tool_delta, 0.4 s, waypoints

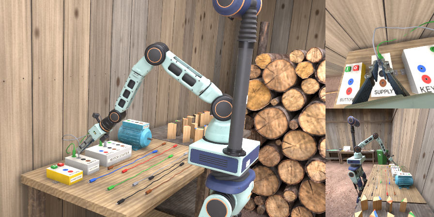R -372 536 1593, -65 71 27, 40 1 92, 13. Base. Camera 646, 1 19 98, 100 -6 0

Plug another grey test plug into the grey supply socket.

R483500517501499500494 B500500500
